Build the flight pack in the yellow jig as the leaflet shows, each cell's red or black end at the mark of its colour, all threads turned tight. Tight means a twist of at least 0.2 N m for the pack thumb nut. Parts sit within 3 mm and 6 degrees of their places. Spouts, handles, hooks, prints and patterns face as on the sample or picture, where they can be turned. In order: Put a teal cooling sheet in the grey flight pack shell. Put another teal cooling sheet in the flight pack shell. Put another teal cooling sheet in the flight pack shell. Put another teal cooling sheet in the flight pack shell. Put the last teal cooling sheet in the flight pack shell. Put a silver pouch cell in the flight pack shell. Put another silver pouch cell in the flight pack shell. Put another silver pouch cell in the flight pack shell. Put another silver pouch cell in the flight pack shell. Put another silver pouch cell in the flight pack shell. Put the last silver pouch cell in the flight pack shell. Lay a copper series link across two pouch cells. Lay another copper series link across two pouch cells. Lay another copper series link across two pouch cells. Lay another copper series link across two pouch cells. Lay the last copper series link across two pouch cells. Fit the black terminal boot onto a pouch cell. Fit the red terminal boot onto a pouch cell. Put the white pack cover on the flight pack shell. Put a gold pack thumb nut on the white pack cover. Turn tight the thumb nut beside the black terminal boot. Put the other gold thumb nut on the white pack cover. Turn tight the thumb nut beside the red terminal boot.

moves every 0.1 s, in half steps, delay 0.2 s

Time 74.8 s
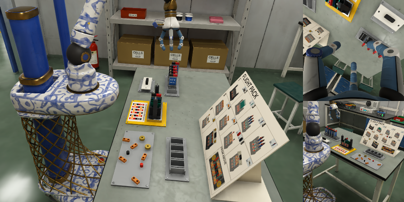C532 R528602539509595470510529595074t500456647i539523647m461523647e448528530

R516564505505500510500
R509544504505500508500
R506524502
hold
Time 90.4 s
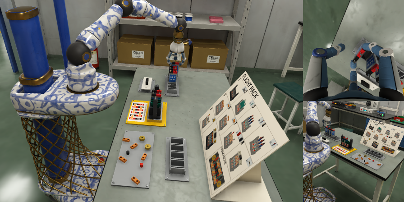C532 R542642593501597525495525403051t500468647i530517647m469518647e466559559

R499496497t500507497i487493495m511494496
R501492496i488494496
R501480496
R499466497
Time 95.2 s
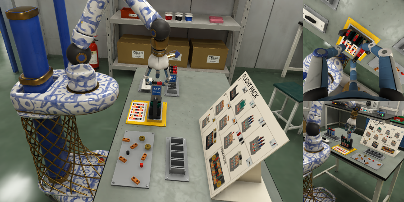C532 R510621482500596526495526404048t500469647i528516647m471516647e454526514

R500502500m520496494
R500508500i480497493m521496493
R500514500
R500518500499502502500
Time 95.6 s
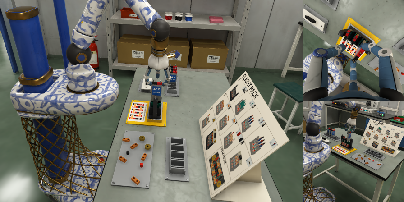C532 R510621482500597526495526404048t500469647i528516647m471516647e454526514

R500518500m522496493
R500516500i479497493
R501516498
R501520498m523496492e517510507
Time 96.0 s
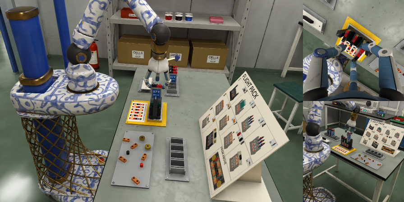C532 R510625482500597526494526404048t500469647i528516647m471516647e456527514

R500516500
R499508502
Ri478497493m524495492
Ri478497492
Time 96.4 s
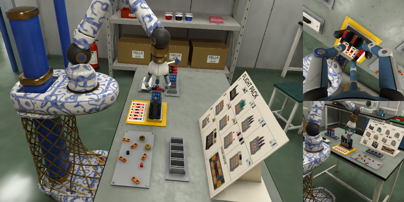C532 R510629482500597526494526404048t500469647i528516647m471516647e459529515

R500498500502500501500
hold
Ri477497492m525495491
hold
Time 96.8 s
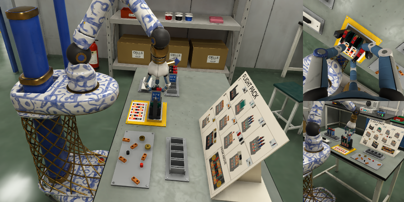C532 R510629482499596527494526404048t500469647i528516647m471516647e459529515

R501512498503500499500
R499532497508500498500m526495491
R501548496513500499500i476496492
R501552496513502499500
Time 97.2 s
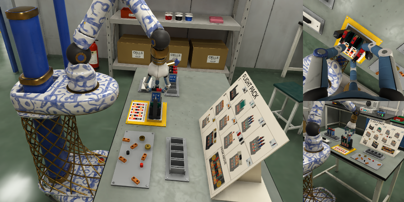C532 R510630482500596527494527404048t500469647i528516647m471516647e460529515

R499544497510502499500i476496491m526495490
R498528499i475496491
R500512500t500494500i480499492m522498491
Rt500488500i486503494m516502493
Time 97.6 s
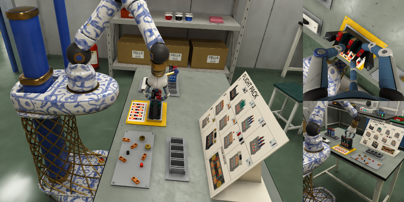C532 R510640482500593536493536407048t500469647i528516647m472516647e468534511

Rt500487500i490505495m512504494
Ri491506496m510505496
Ri492505497m508504497
Ri494504498m506503498
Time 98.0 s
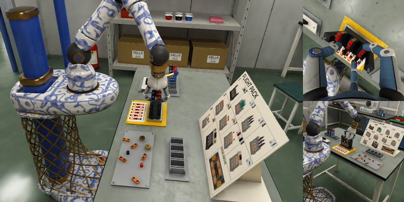C532 R510641482500593536494536407058t500458647i530519645m472519645e469535511

Ri495504498m505503498
Ri497504499m503503499
Ri498504500m501503500
Ri499504500m500503500
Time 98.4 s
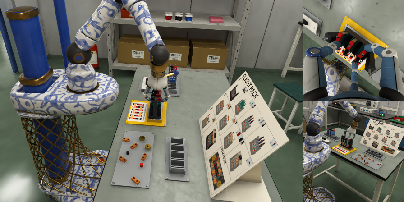C532 R510641482500593536494536407062t500456647i530522644m471522644e469535511

Ri500504501m499503501
Ri501504501m498503501
Ri503502501m497503501
Ri506497501m494499501
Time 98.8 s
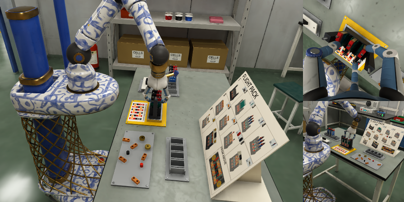C532 R510641482500593536494536407066t500456647i531526645m469524645e469535511

Ri507495501m493497501
hold
hold
hold
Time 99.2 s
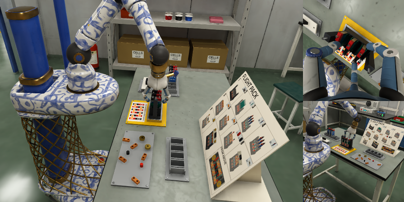C532 R510641482500593536494536407071t500456647i537524646m464523646e469535511

Ri501500500
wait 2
R500480500
R501462503500494500500t500503500i498498500m502498500
R509450523500472500500t500504500i495497500m505497500
R519450544498446499500t500514497i483490496m517490496
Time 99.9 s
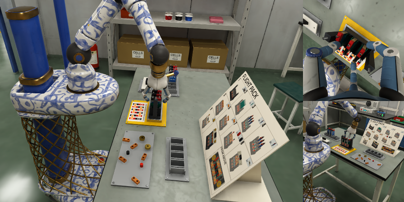C532 R510640482500593536493536407073t500456647i538522646m462522646e468534511

R528460564498422499500t500502500i497499500m503498500e496502528
R530474575498408499500i502501500m498501500e509512534
R532486578498404499500i507504502e513516535
R531490580498404499500m495503501e511514534
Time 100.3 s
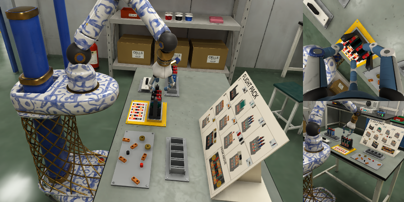C532 R513630490489594533526534410050t500465645i528516645m472516645e465532514

R530494579499402497500t500499500e510516535
R530496579499402497500e509516537
R527498580499404497500e506514538
R527498580501404496500e502514537
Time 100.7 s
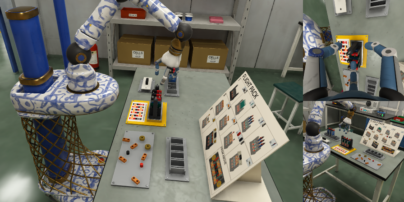C532 R519627505472595516579532448064t500460647i535520647m465520646e467536521

R528500578501404496500
R528502578502404497500
R528504578502404497500
R526506577502404497500
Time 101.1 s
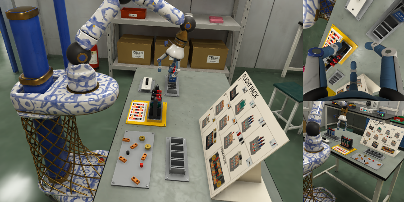C532 R524627519470595497595531504065t500460647i535520647m465520647e468539529

R524508576502404497500
R524512576504406498500
R522516572503410499500e495510530
R521520564503418499500
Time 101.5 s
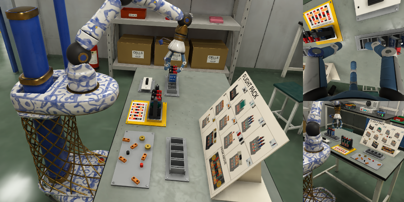C532 R530628535480596479570529566065t500459647i535520647m465521647e467541536

R514524548503440499500
R509524527501464498500
R504514512501484498500
hold
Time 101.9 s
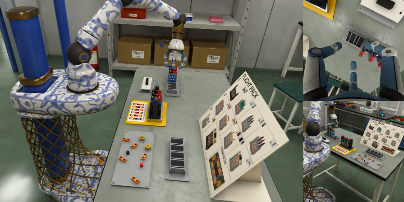C532 R535632550496596473514527595065t500459647i535520647m465521647e467543540

hold
hold
R498506499
R497514498
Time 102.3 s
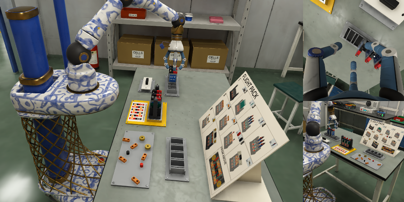C532 R536634552499596473507527596065t500459647i535520647m465521647e467544541

R497528498
R498536499
R498530499
R500516500
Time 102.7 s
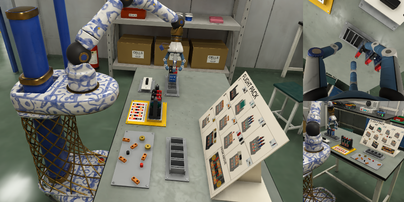C532 R536636552499596473508527596065t500459647i535520647m465521647e468544541

R500506500
R500502500
Rt500503500i497498500m502499500
Rt500505500i496497500m507496500
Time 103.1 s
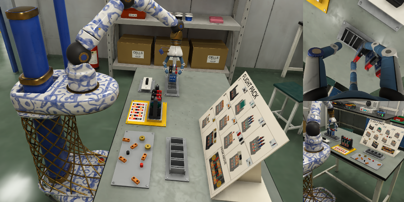C532 R535642552498596473508527596065t500459647i535520647m465521647e469546542

Ri496497500m504497500
Rt500505500i495497500m504497500
Rt500505500i495498500m504497500
Rt500501500i498500500m502499500
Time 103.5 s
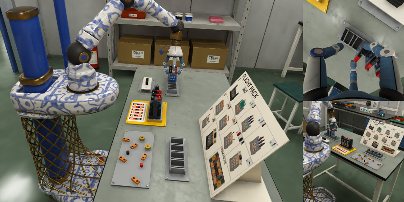C532 R535642552499596473508527596056t500464647i531518647m469518647e469546542

Rt500503499i495498498m506497498
Rt500505498i491495497m510496497
Rt500507498i489494496m512494496
hold
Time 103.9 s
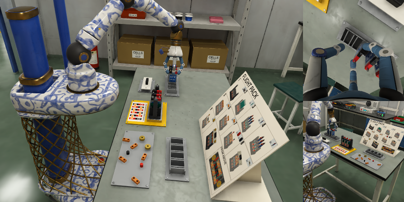C532 R535642552498596473508527596051t500468646i530516647m470516647e469546542

hold
Rm510497497
hold
R499494502
R501486503
